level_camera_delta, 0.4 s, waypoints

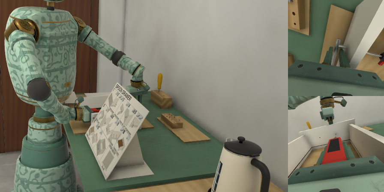R -168 564 1575, 90 3 43, 43 -1 -90, 42. L -2 554 1676, 6 99 11, -90 10 -42, 21. Base. Camera 644, 2 28 96, 100 -7 0

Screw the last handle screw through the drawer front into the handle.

R492498495501501500490 L501500501495500502505 B500500500
